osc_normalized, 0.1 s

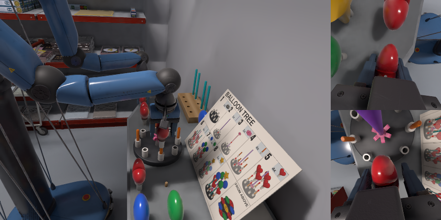R 559 13 162, -6 16 -99, 95 32 0, 63. L 395 349 79, 14 -40 -91, -95 -33 0, 40. Base. Camera 644 -562 622, -12 84 -53, 98 17 6

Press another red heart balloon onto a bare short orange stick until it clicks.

[0.010, -0.020, 0.059, 0.000, 0.000, 0.000, -0.35, 0.009, -0.004, 0.064, 0.000, 0.000, 0.000, 0.22, 0.000, 0.000, 0.000]
